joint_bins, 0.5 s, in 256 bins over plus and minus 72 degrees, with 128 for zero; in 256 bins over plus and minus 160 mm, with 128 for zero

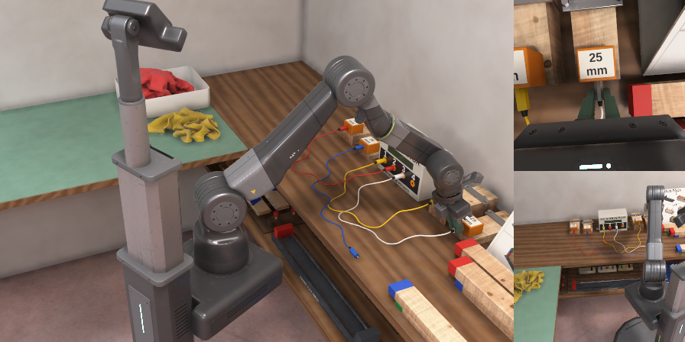R joints 32 55 70 5 35 -12, 591 -402 871, 31 -14 -94, -41 -91 0, 14. Torso joints 465. Base. Camera -846 -958 1944, 63 57 -52, 67 -74 0

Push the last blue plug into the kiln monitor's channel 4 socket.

128 125 132 128 128 129 62 128 128 128 128
